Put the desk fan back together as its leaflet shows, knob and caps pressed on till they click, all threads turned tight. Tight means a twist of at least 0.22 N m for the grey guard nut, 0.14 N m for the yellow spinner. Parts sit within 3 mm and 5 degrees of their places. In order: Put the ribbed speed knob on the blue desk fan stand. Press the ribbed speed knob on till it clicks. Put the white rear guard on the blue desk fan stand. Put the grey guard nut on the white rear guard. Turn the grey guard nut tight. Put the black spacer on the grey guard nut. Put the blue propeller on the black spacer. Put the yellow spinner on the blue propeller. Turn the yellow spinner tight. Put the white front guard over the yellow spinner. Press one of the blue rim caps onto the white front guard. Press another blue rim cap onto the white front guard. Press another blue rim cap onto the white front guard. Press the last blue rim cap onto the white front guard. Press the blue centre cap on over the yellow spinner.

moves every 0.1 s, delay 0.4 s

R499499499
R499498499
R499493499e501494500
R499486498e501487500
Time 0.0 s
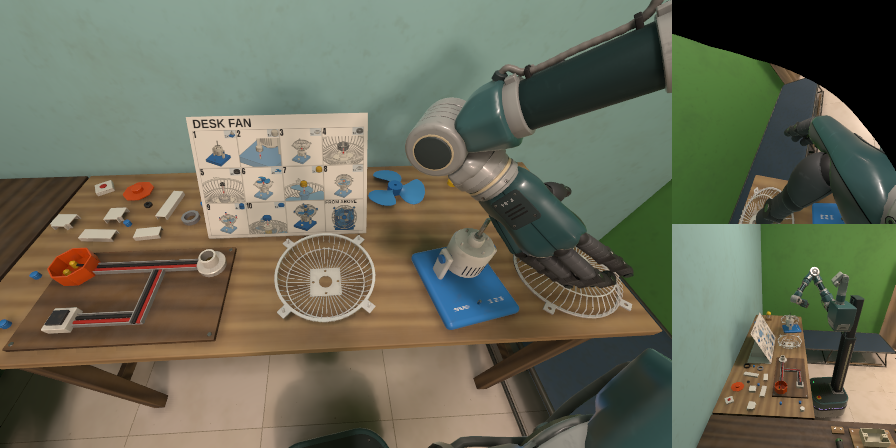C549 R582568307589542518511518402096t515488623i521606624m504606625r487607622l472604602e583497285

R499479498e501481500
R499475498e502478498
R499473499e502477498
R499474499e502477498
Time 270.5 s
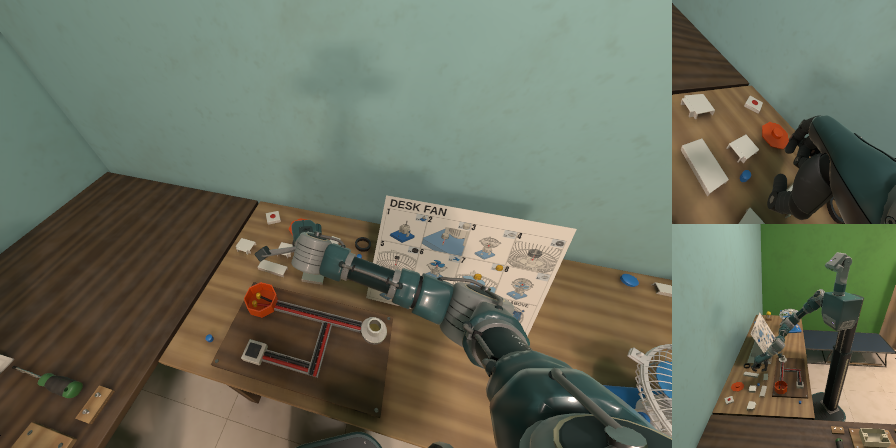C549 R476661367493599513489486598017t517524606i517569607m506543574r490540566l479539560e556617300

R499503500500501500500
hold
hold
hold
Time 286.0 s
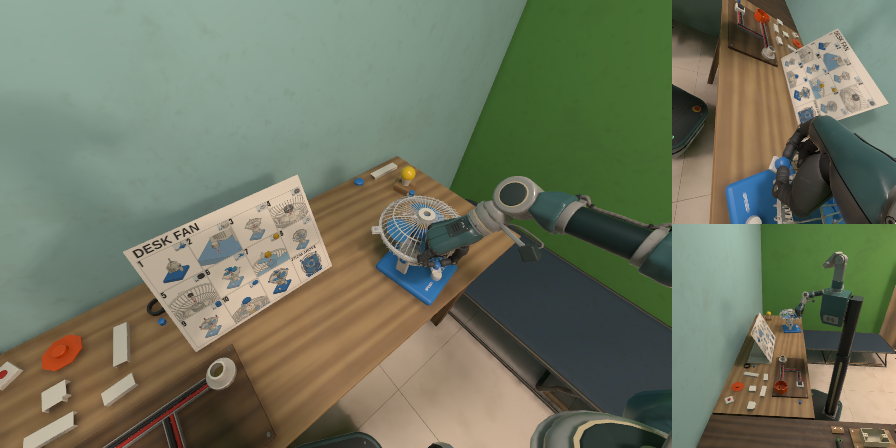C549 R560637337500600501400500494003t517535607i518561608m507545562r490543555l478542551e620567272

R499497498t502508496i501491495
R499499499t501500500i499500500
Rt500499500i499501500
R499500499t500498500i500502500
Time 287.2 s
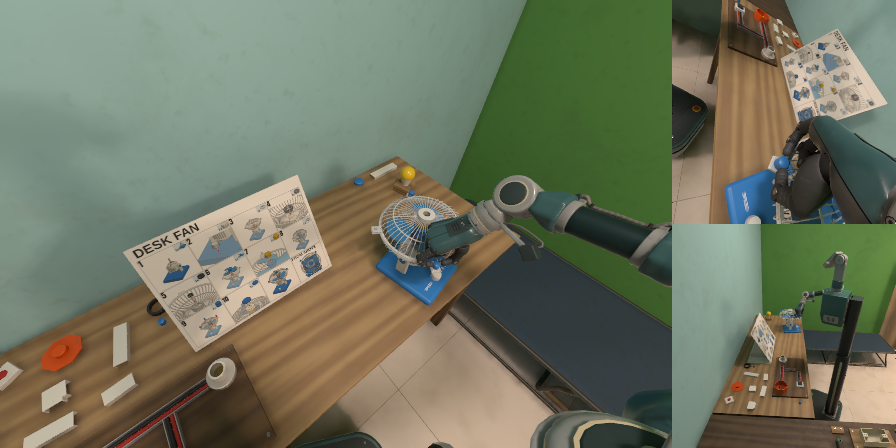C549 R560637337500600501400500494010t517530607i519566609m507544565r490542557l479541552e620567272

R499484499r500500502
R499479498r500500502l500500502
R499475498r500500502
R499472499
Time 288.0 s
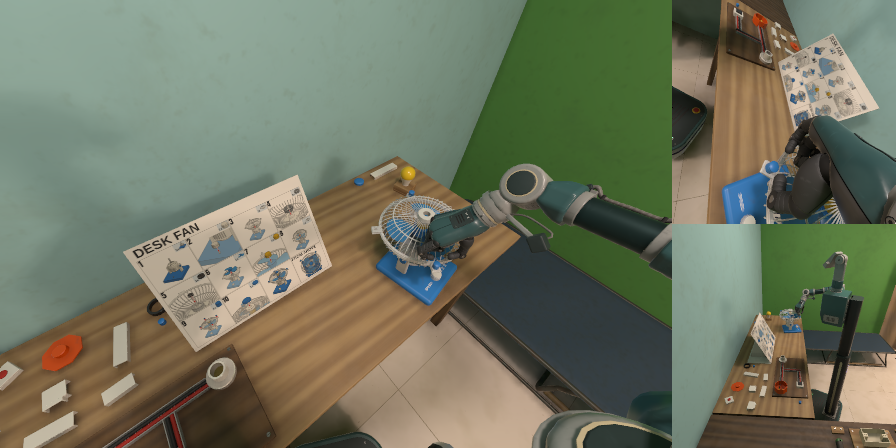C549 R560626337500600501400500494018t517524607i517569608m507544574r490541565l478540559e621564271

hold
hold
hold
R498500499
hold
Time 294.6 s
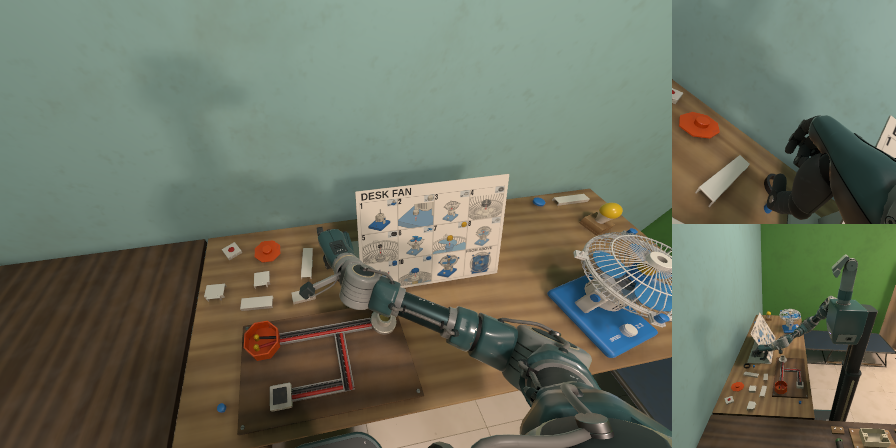C549 R492656366482588544473452584018t517524607i517569608m507544574r490541566l478540559e579620286

R503512501485530501500e463507508
R504511499486530501500e463506506
R505511495488531500500e462505504
R505509493489531499500e463502504
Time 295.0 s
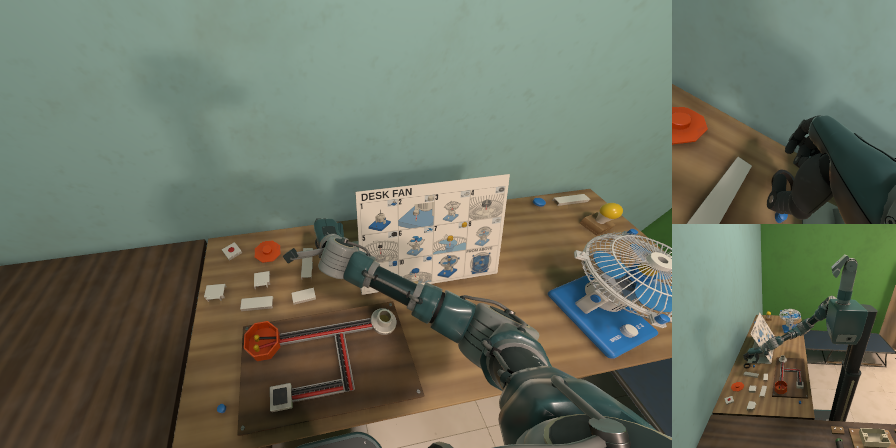C549 R490663374489596526499473596018t517524607i517569608m507544574r490541566l478540559e565623291

R505508491490532499500
R506508491492531498500
R506508489494529498500
R506506489496525498500
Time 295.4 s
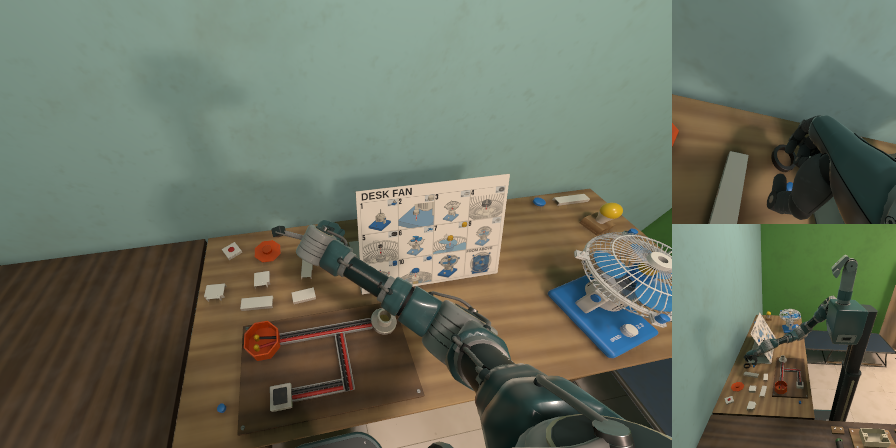C549 R493667372496599511540492591018t517524607i517569608m507544574r490541566l478540559e550625292

R505505489498519499500
R504504491500514499500
hold
R500500497500503500500
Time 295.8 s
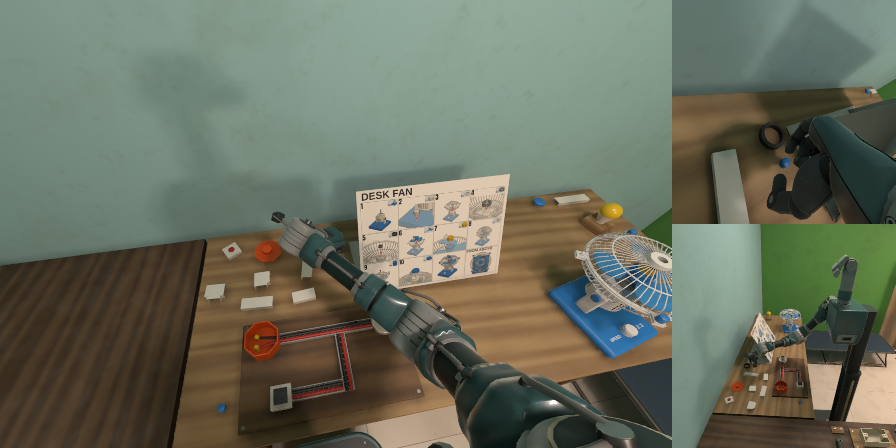C549 R495671368499600501574500568018t517524607i517569608m507544574r490541566l478540559e538625293

hold
hold
hold
hold
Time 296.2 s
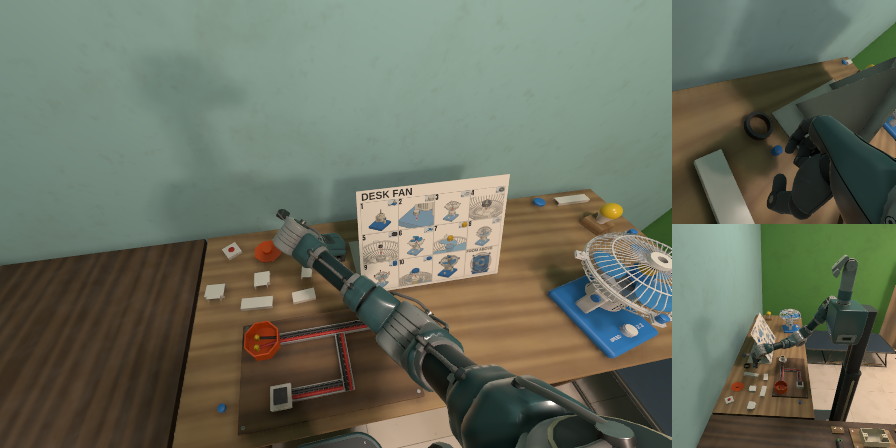C549 R497672366500600500584500554018t517524607i517569608m507544574r490541566l478540559e535625292

hold
R500499499
hold
hold
R500500499
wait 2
R507507504
R514514509
R516519510
R513518508
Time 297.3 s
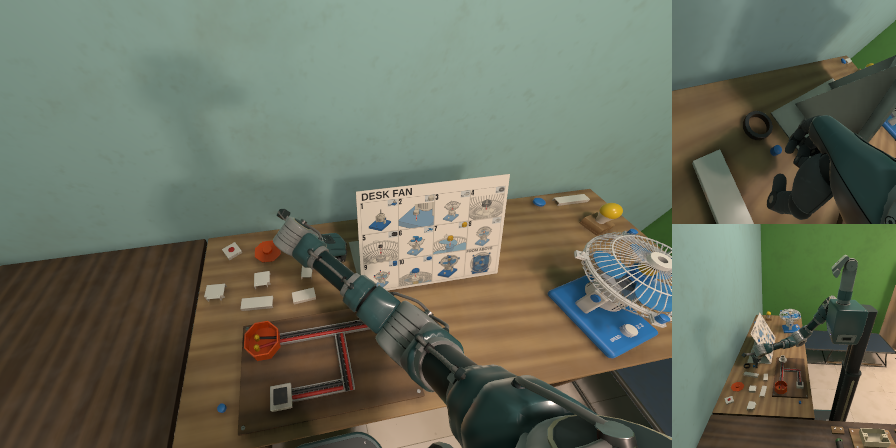C549 R497672366500600500584500554018t517524607i517569608m507544574r490541566l478540559e535625292

R508516505
R505513503
R502511500
R500509499
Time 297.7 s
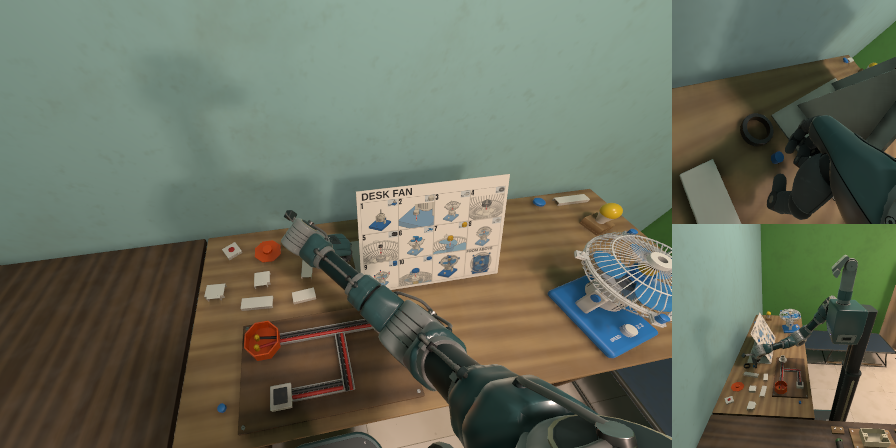C549 R502678369500600500584500554018t517524607i517569608m507544574r490541566l478540559e537625292

R499506499
R499504499
hold
hold
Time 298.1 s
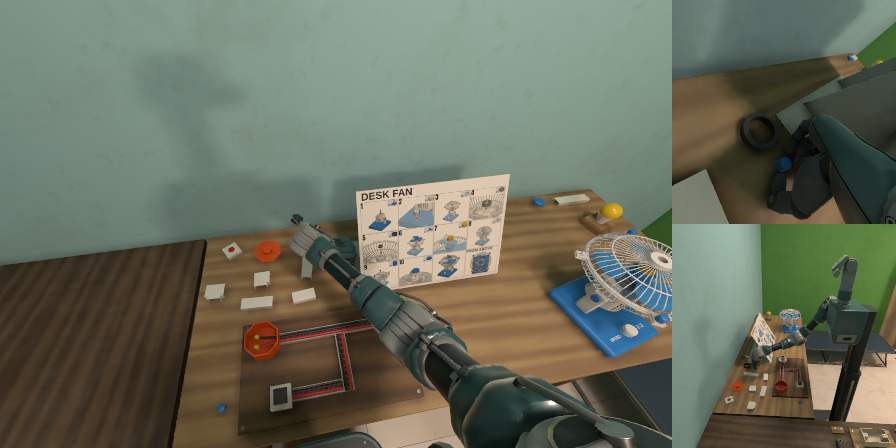C549 R504684371500600500584500554018t517524607i517569607m507544574r490541566l478540559e537625292

R499501499t500505500i500496501
R499498499e502498503
R498496499t500503500i500498501
R498494499t500502499i500498499m500500499r500500499l501500500
R498494498t501505498i501495497m500500497r500500497l501500498
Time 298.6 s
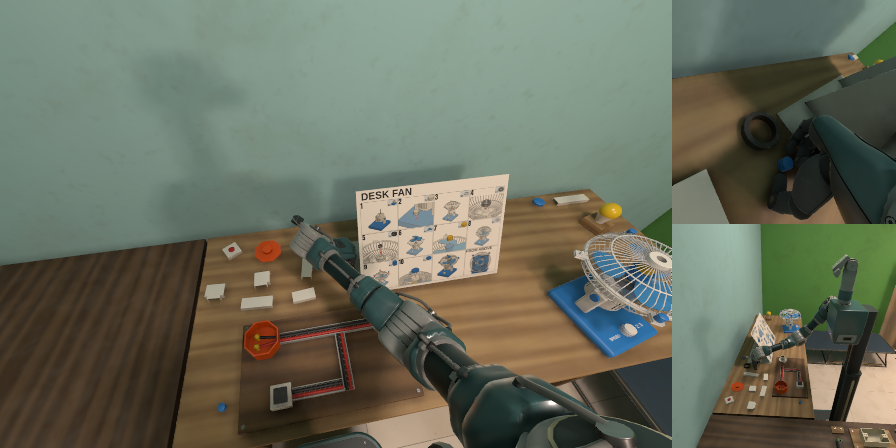C549 R504684371500600500584500554017t517524606i517569607m507544574r490541566l478540559e536625293

Rt501507498i501492497
R500499499t500498501i500501501m499500502r500500501l500499501
Rt500500501i500500501m499500502r500500501l500500501
Rt500503499i500497499m500500498r500500498l500500499
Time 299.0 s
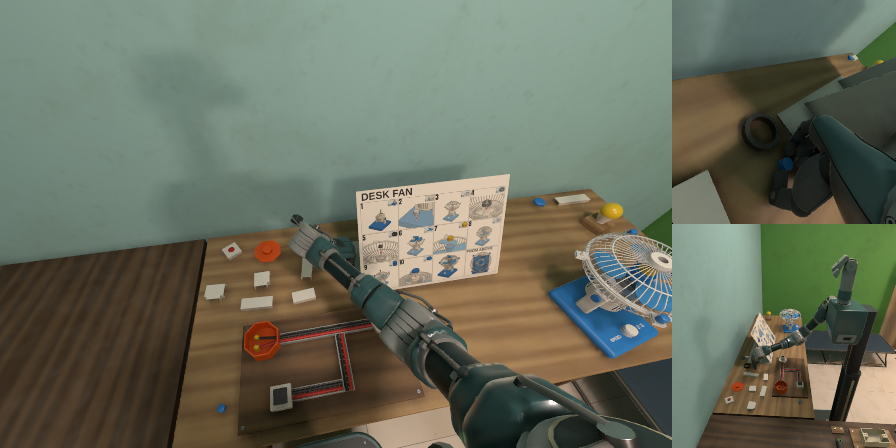C549 R504682371500600500584500554010t517529606i518565607m507544573r490541566l479540559e537625293

Rt501507497i501493497l501500497
Rt501507497i501493498m500500497r500500497l501500497
Ri501493498m500500497r500500497l501501498
Rm500500497l500500498
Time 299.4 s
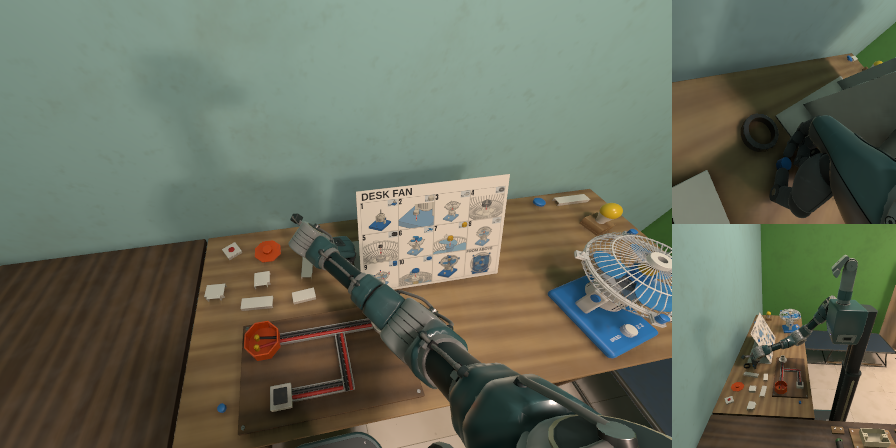C549 R504682371500600500584500554007t517532606i518562606m506544573r490541565l479539559e537625293

Rt500508497i501493497m500500497r500500497l500500498
Ri501492497m500500497l500500498
R499497499m500500497r499501497l500501498
R499494499
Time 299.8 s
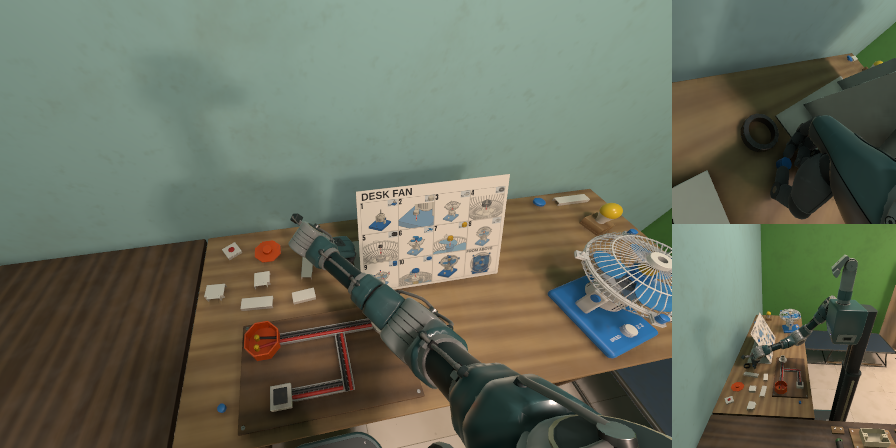C549 R504682371500600500584500554004t518533605i518560607m506544569r491540561l479540555e537625293

R494490497t501508496m500501498l500501499
R483486493r500501499l500501499
R469482489
R457478486
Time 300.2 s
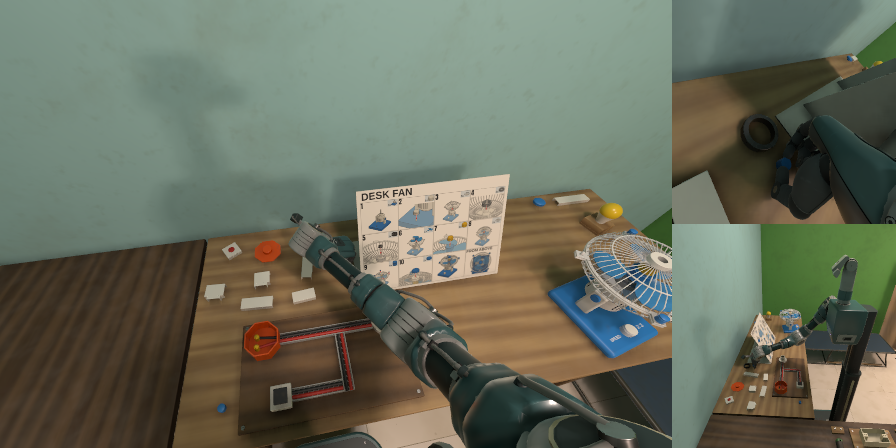C549 R504681371500600500584500554004t517533606i518560607m506544565r490541558l479540552e537625293

R451475484m500500499r500501499e470491505
R449474483e472485511
R461470485501499500500e485483515
R481464490501498500500e501487514
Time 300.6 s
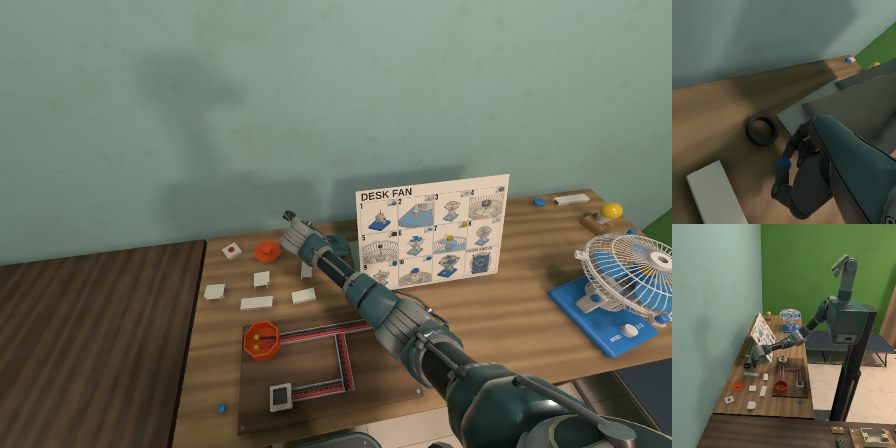C549 R495676368499600500584501554004t517533606i518560607m506545563r490542557l478541551e531624293

R504459495506495502500e523499508
R522456498514490506500e546509500
R532456498521487508500
R534457499526485507500
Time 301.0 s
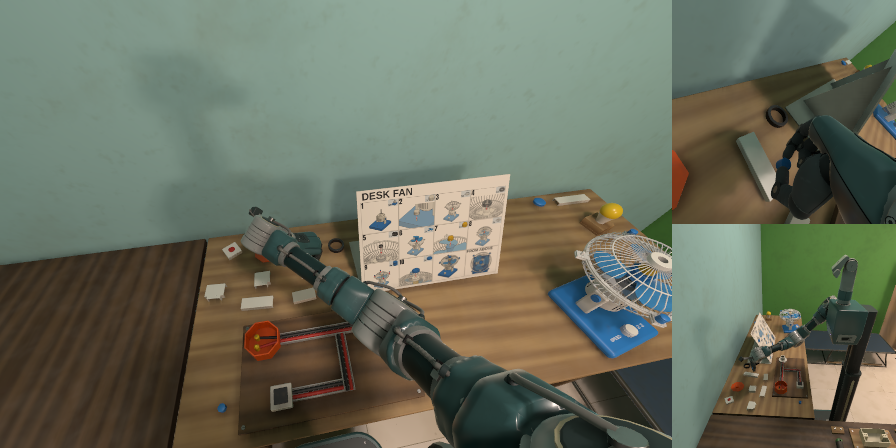C549 R478664362500600501583499555004t517534606i518560607m506545562r490542556l478541551e526619298

R533459500527484504500
R533458502527482500500
R535455503522481495500
R536454505514481489500
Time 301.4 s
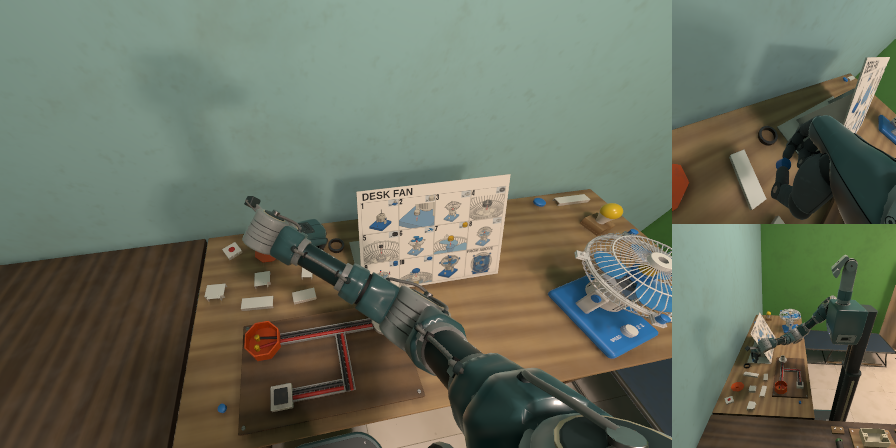C549 R486647362491597522575493565004t517534606i518560607m506545562r490542556l478541551e547622296

R537454506508482484500
R537454507506483482500
R538455507505484482500e550460502
R540457508503485483500e550456498
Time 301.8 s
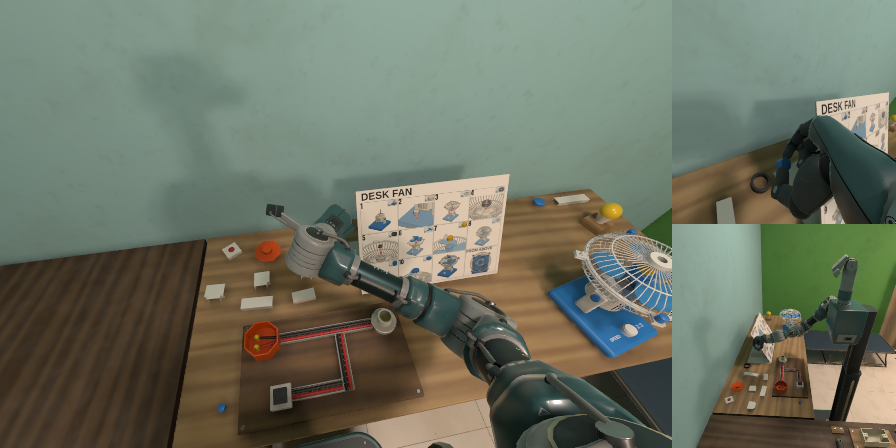C549 R500629365483586549557468576004t517534606i518560607m506545562r490542556l478541551e571618294

R540461508502487485500e547457492
R538466507501489489500
R532474505501492493500
R525481503501495497500
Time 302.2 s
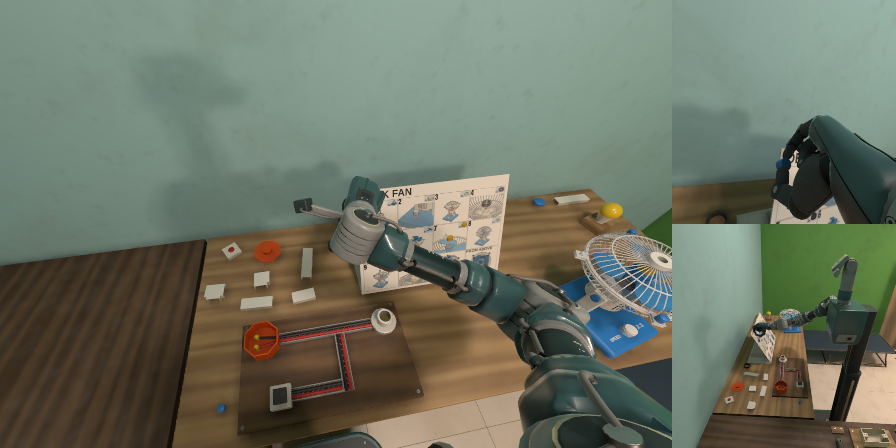C549 R518609369494585552525450583004t517534606i518560607m506545562r490542556l478541551e591602295

R516489502
R507495501500499500500
hold
hold
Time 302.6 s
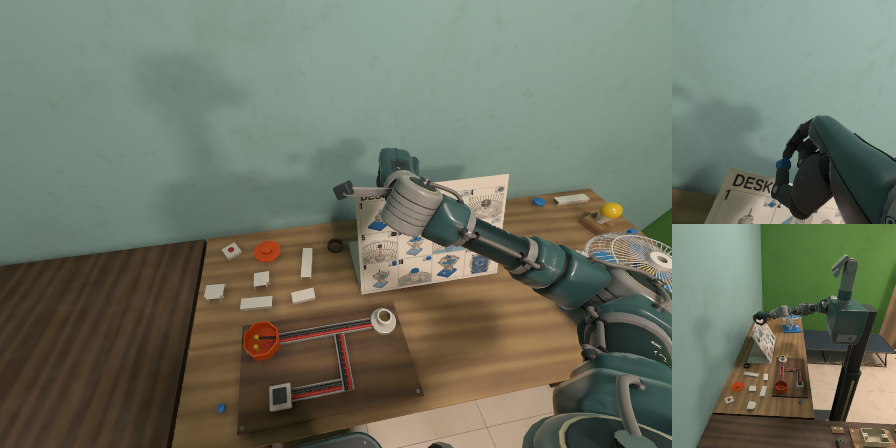C549 R531598372497585553509447585004t517534606i518560607m506545562r490543556l478541551e604590289

R499500498
hold
hold
hold
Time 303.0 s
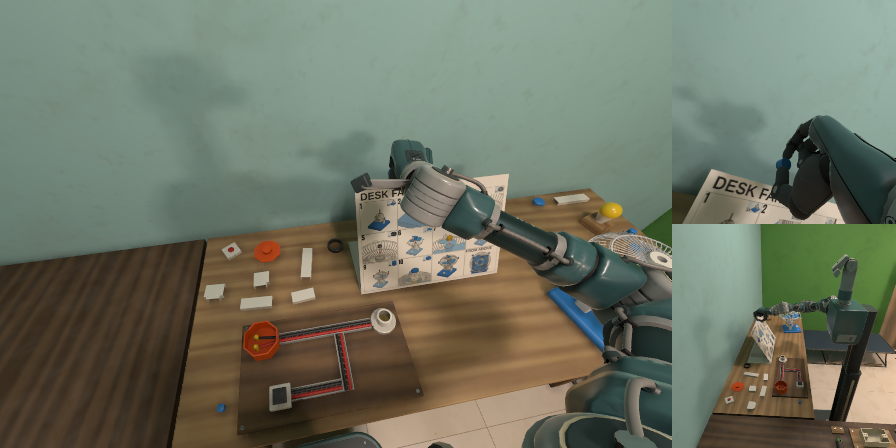C549 R533597372496585553508447585004t517534606i518560608m506545562r490543556l478541551e606588288

R499500498t501507497i502492495
hold
hold
hold
B500499499
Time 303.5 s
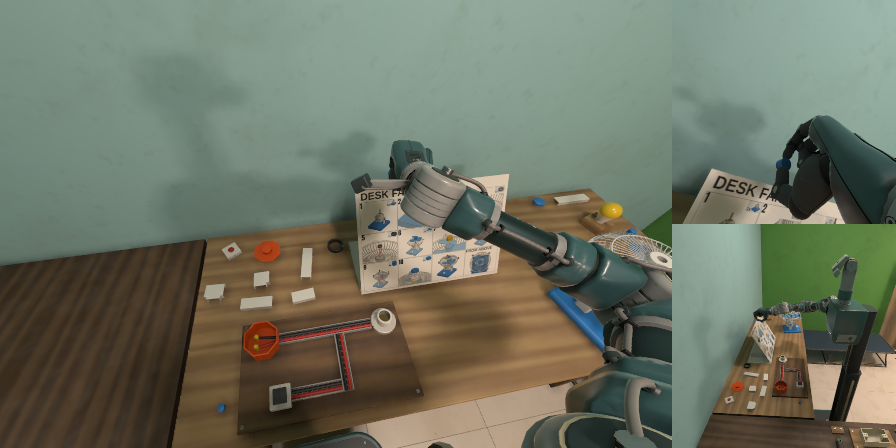C549 R533597372497585553508447585004t517533606i518560607m506545562r490543556l478541551e606588288

B501495496
B502488492
B503481487
B504474482
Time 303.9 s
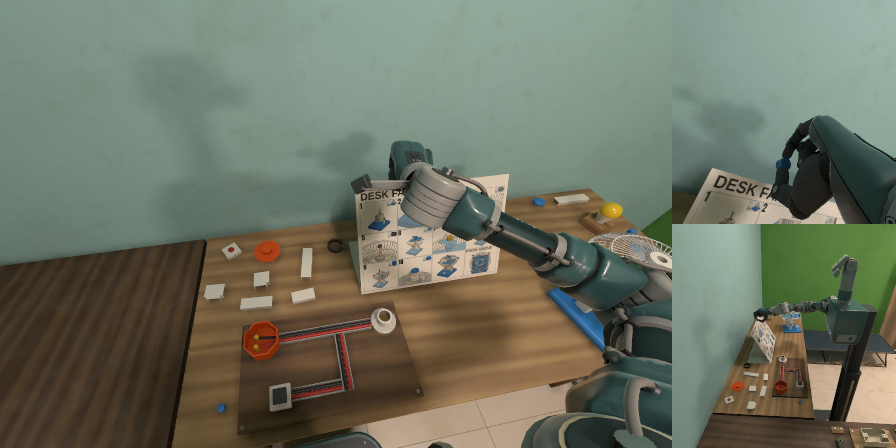C549 R533597372497585553508447585004t518533606i519560607m506545562r490543556l478541551e606588288

B505468477
B506463473
B506459469
B506455466
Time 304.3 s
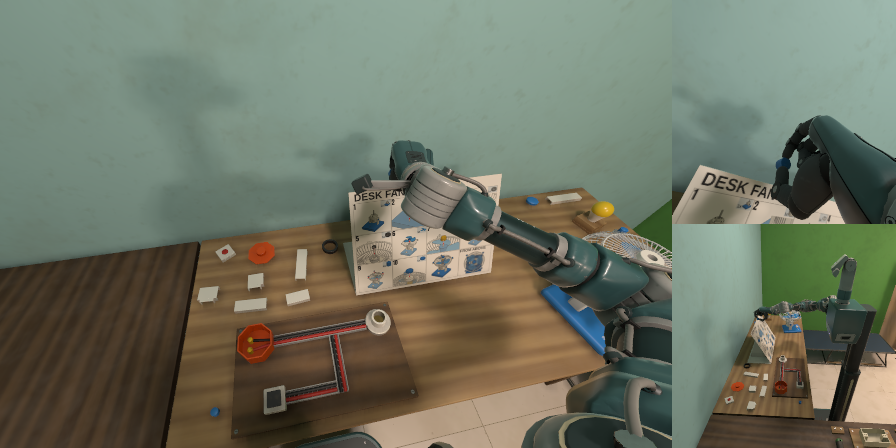C549 R534597372497585553508447585004t518533606i519560607m506545562r490543556l478541551e607588288

B507451464
B507448463
B508446461
B507446460
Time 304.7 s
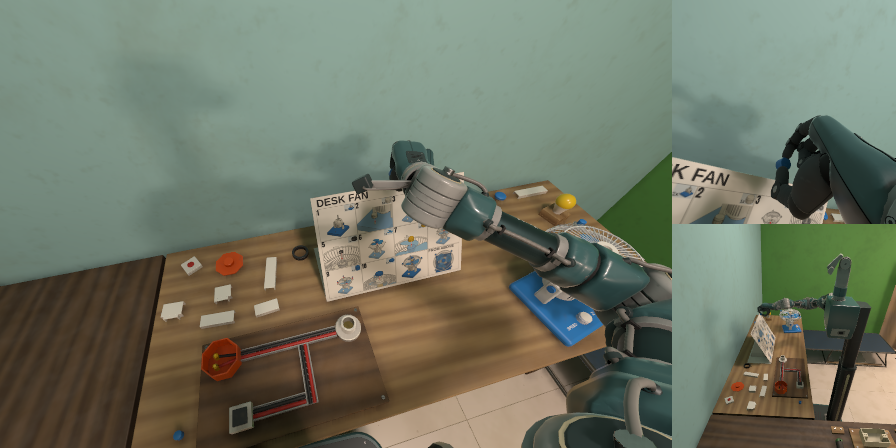C549 R534597372497585553508447585004t518533606i519560607m506545562r490543556l478541551e610588287

B508446460
B507447461
B508448462
B507451464
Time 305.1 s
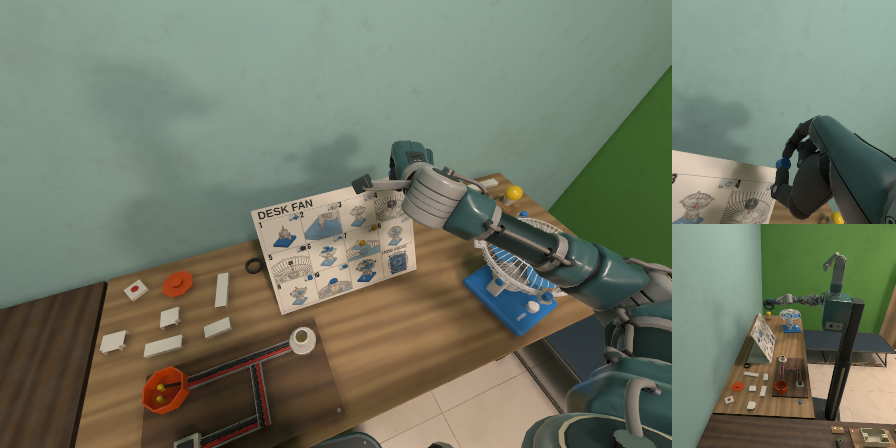C549 R534597372497585553508447585004t518533606i519560607m506545562r490543556l478541551e610588287

B507454467
B506458470
B505463473
B505468476
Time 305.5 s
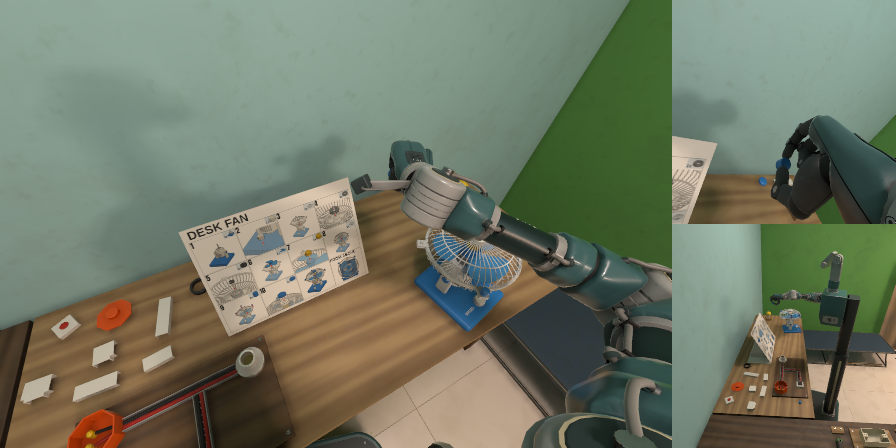C549 R533597372496585553508447585004t518533606i519560607m506545562r490543556l478541551e609588288

B504474481
B503480486
B502487491
hold
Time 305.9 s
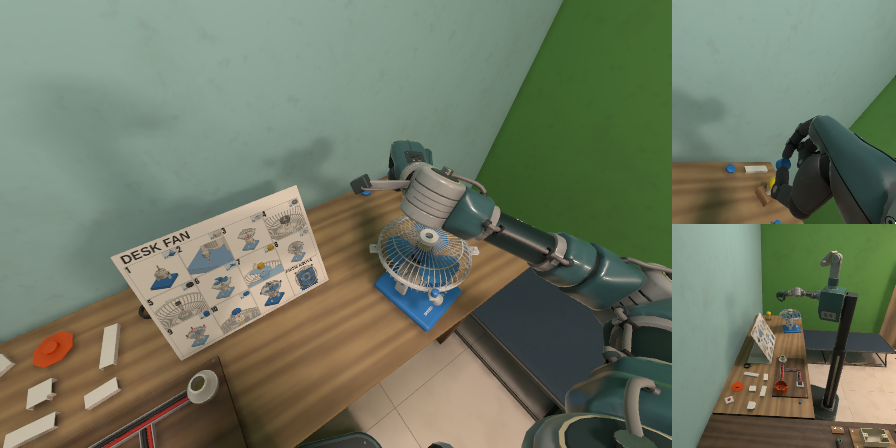C549 R533597372496585553508447585004t518533606i519560607m506545562r490543556l478541551e607588288

hold
hold
R508504493 B500500500
R520510487500500499500
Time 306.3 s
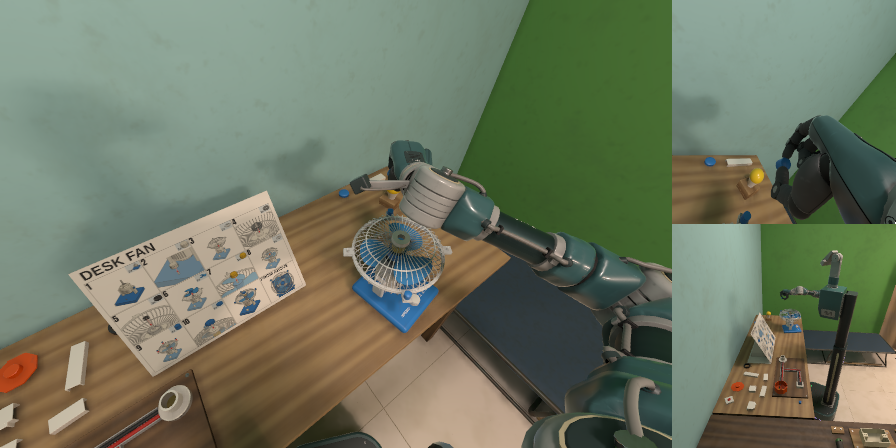C549 R533597372496585553508447585004t518533606i519560607m506545562r490543556l478541551e605588288

R531516480499499497500
R535519476499499495500
R537523474498499493500
R537526474495498491500
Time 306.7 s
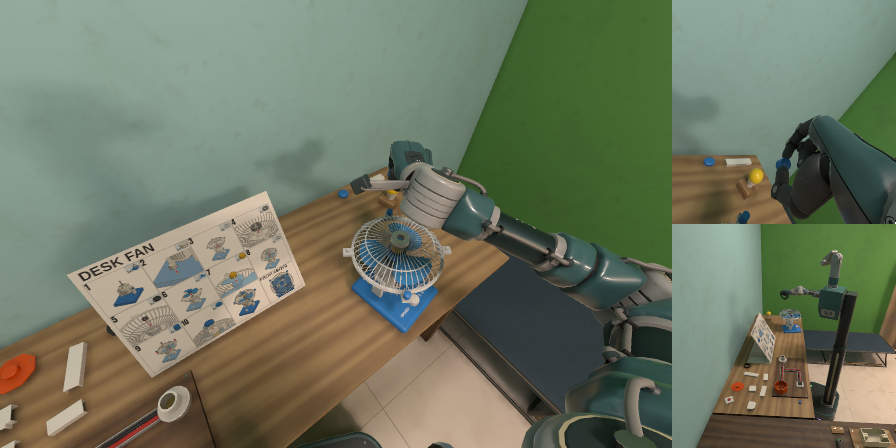C549 R536598370497585553508447585004t518533606i519560607m506545562r490543556l478541551e610586284

R535527477489498492500
R532528481482498495500
R527526486475498499500
R522524490471499502500
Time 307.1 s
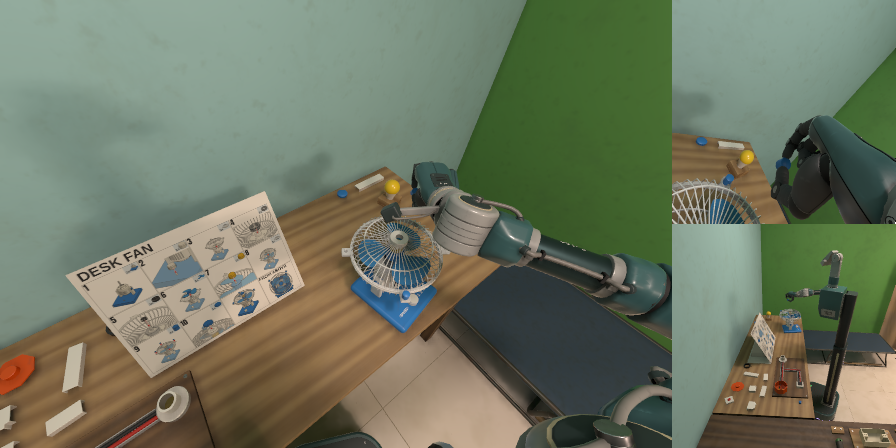C549 R550607362503586551503449586004t518533606i519560607m506545562r490543556l478541551e620573270

R517523492474499504500
R514523492479498504500
R511521491487499502500
R508516492494500501500
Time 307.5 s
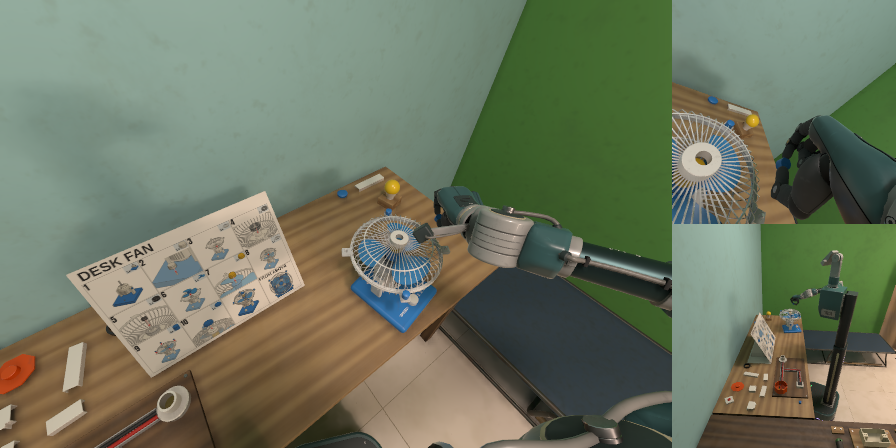C549 R563619354506596526497474597004t518533606i519560607m506545562r490543556l478541551e623562265

R503510495
Rt502507498
R499500499
hold
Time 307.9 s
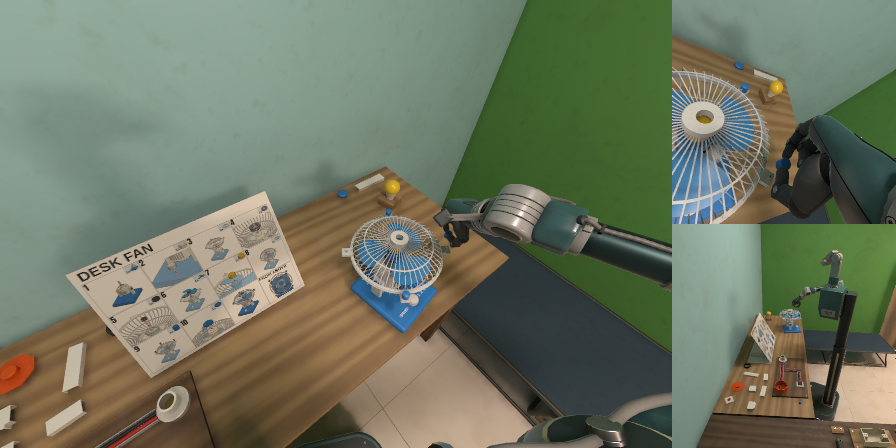C549 R568628350502600501496499600004t518533606i519560607m506545562r490543556l478541551e623562264

hold
R498504498500499497500t501510495i502489493
R498509497500499494500t501511495
R498510497500500495500t501512495i502488493
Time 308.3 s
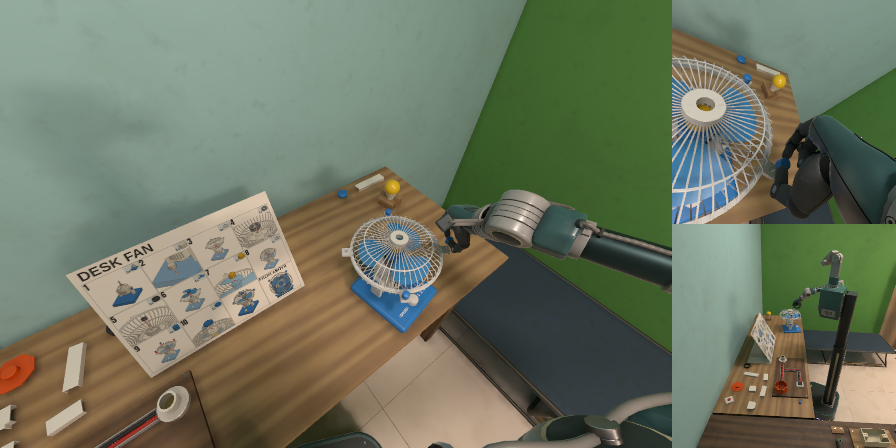C549 R569630349502600500496500600004t519533607i519560607m506545562r490543556l478541551e623562264

R499508498
hold
hold
hold
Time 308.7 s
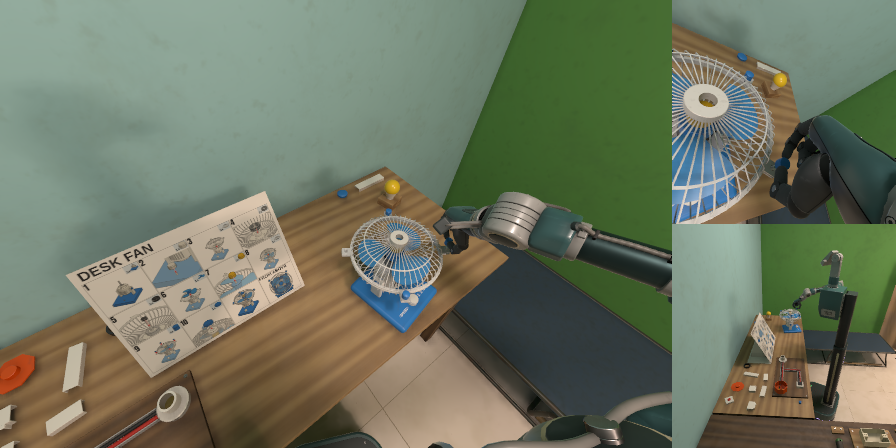C549 R569632349506600500496500600004t519534606i520560607m506545562r490543556l478541551e623565265

hold
hold
hold
R499499500i499487492
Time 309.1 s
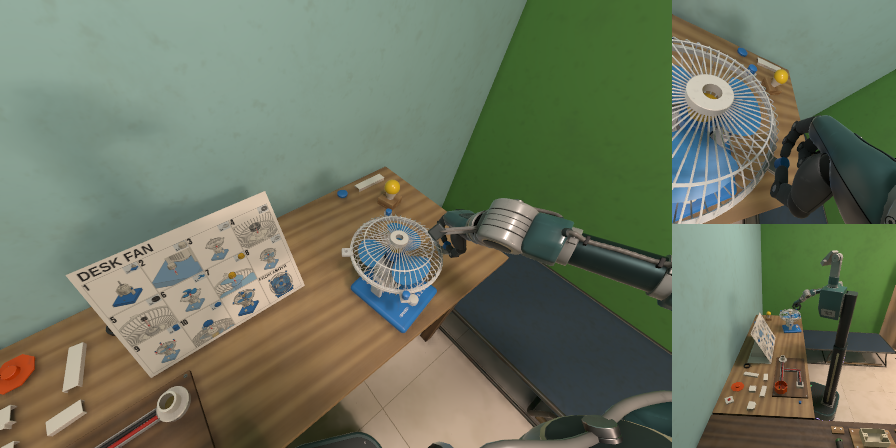C549 R569634349507600500496500600003t518534607i522560608m506545562r490543556l478541551e623565265

hold
hold
hold
R500500499500500499500
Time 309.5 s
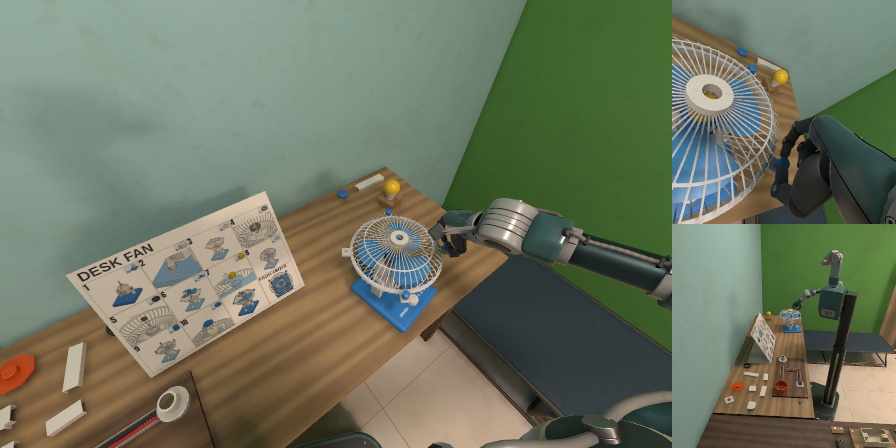C549 R569634349507600500496500600003t518534606i522560608m506545562r490543556l478541551e623565265

R501501499500500498500
R502503500
R501504500
R500504500
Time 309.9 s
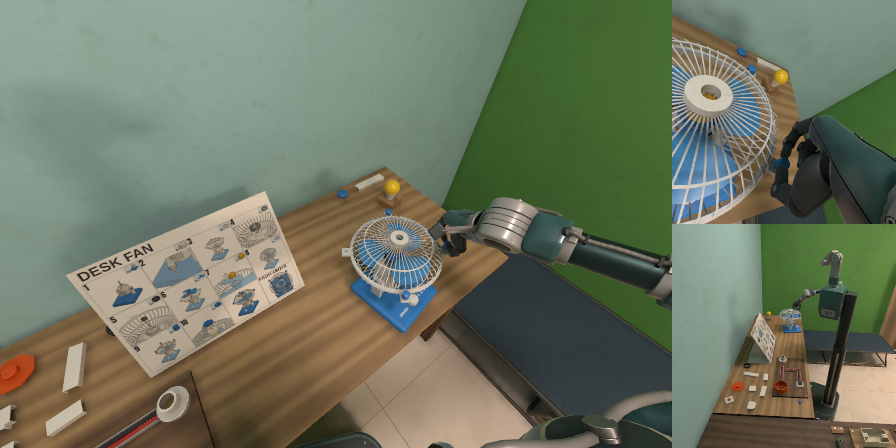C549 R569634349507600500496500600003t518534606i521559608m506545562r490543556l478541551e623565266

R499504499
R499505498500500499500t503511495
R499504498
hold
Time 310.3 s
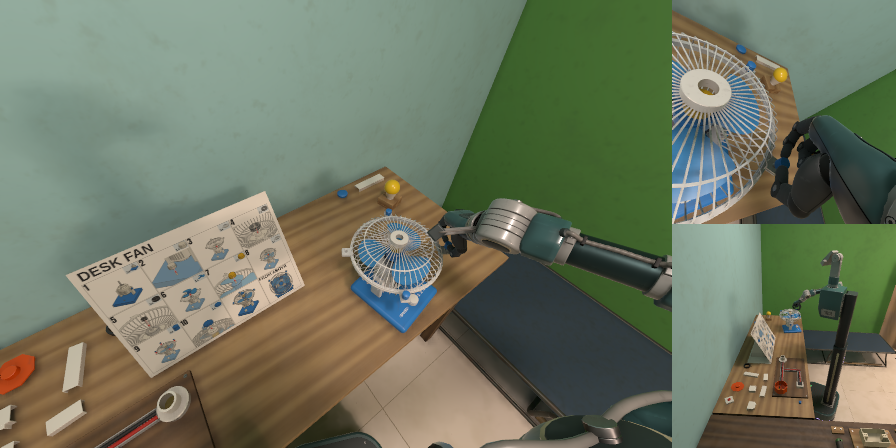C549 R570635350509600500496500600003t518534606i521559608m506545562r490543556l478541551e622566266

hold
R499500499
R499496499
hold
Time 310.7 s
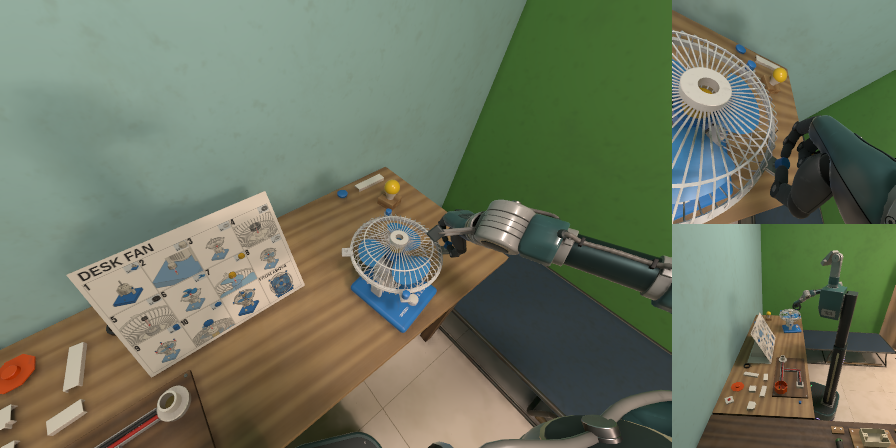C549 R570635350510600501496500600003t519534606i521559607m506545562r490543556l478541551e623566266

hold
hold
hold
R497499497
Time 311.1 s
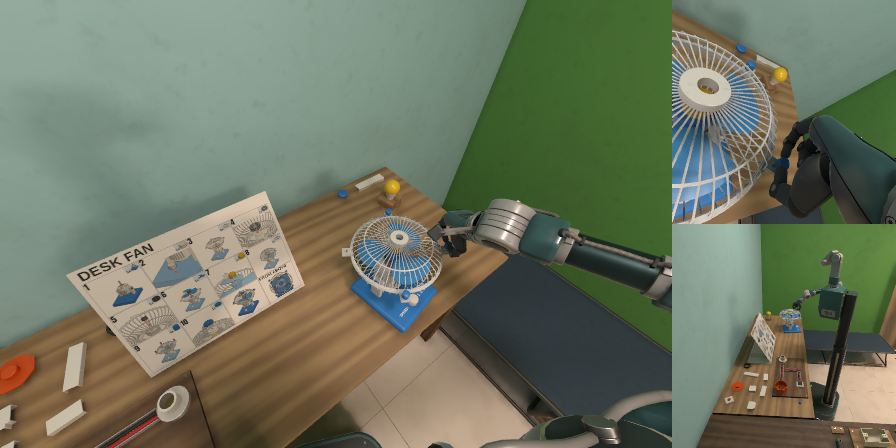C549 R570634350510600500496500600004t520534607i521559608m506545562r490543556l478541551e622566266

R496499496
R497501497
R500503499
R501505500
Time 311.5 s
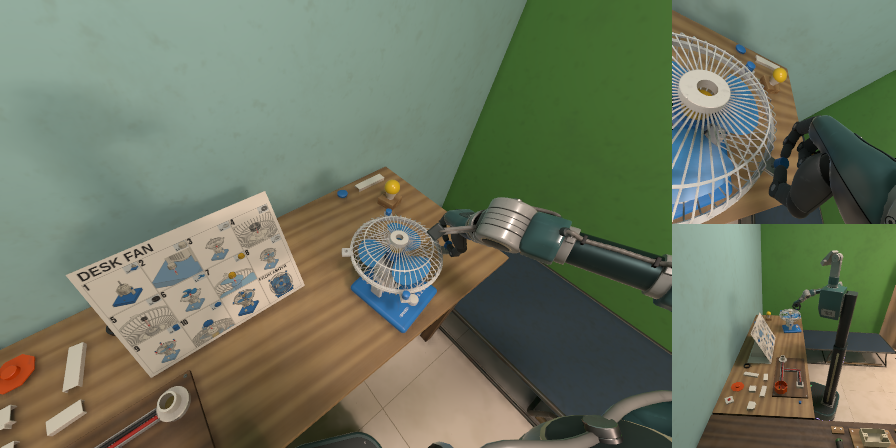C549 R570634350510600500496500600004t520534607i521559608m506545562r490543556l478541551e622566266

R500505499
hold
hold
hold
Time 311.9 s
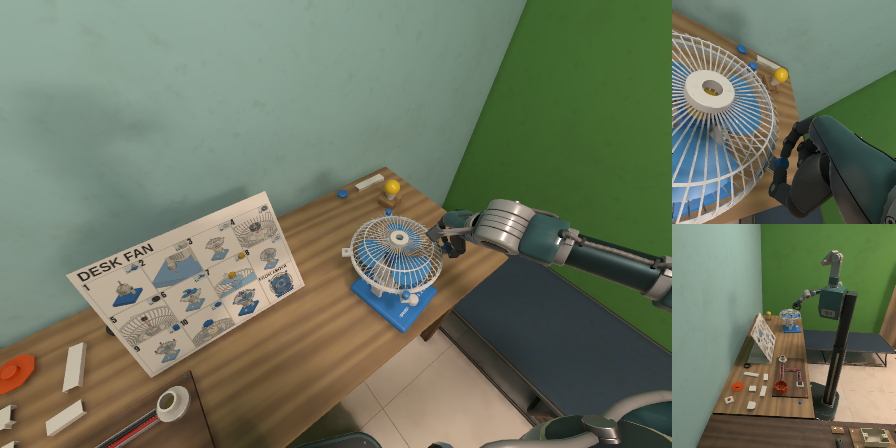C549 R570635349510600500496500600004t520533607i521559607m506545562r490543556l478541551e623566266

R499500499
R499497499
R499496499
hold
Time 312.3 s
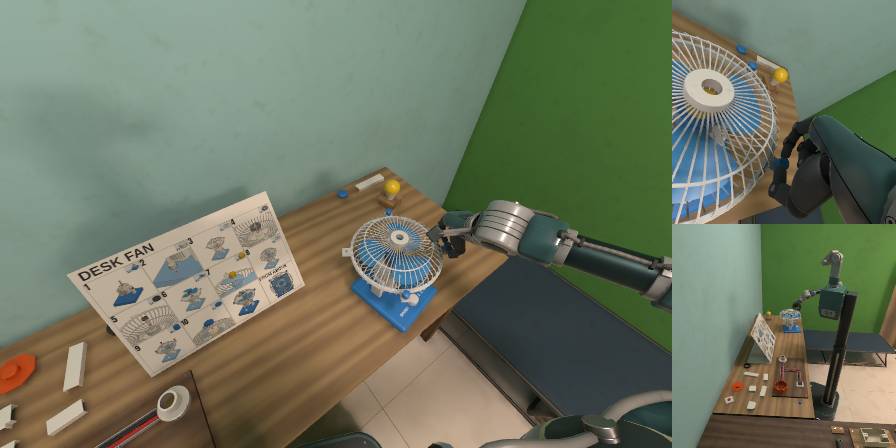C549 R570635350510600501496500600004t520533607i521559607m506545562r490543556l478541551e623566266

R498498498
hold
hold
R500500500
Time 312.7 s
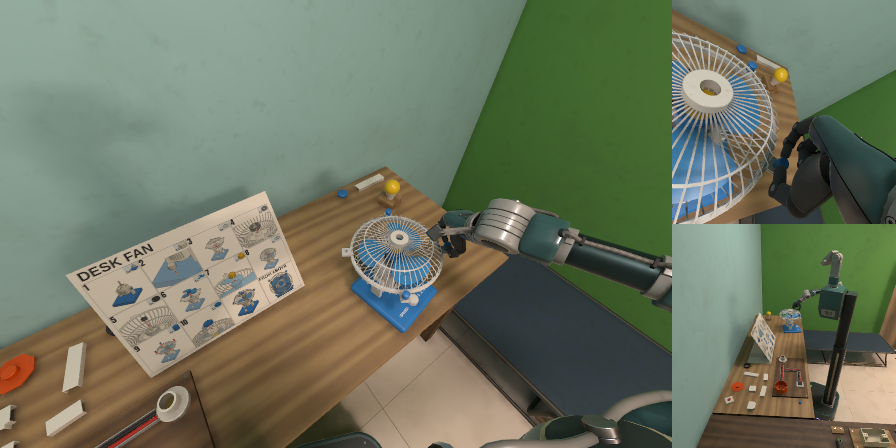C549 R570634349510600500496500600004t520533607i521559607m506545562r490543556l478541551e622566266

R501500500
R502501500
R502503500
R501505500
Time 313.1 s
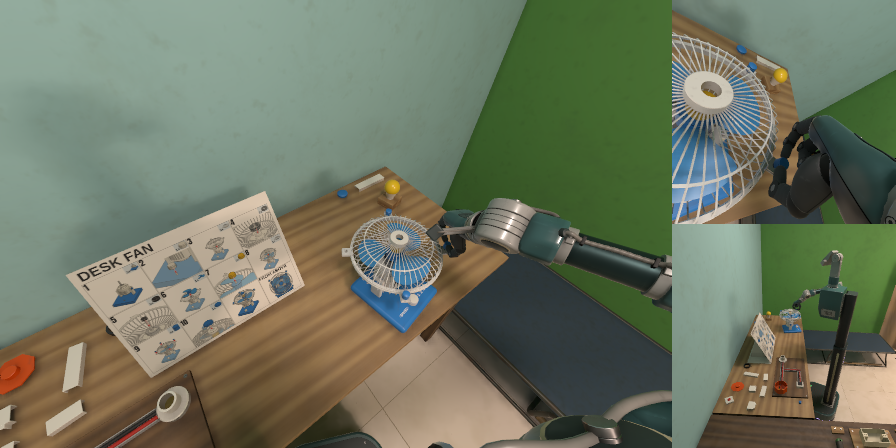C549 R570634349510600500496500600004t520533607i521559607m506545562r490543556l478541551e622566266

R499504499
R499504499
hold
hold
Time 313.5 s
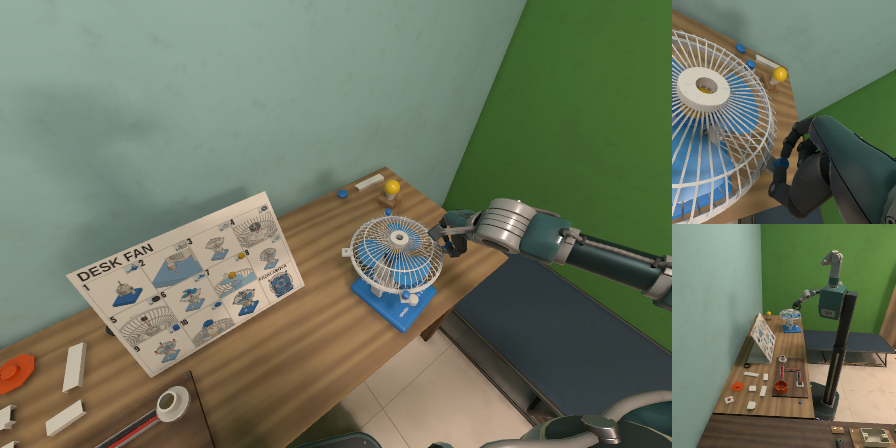C549 R571635350510600500496500600004t520533607i521559607m506545562r490543556l478541551e622566266

hold
R499500499
R499497499
R499496499500500500500
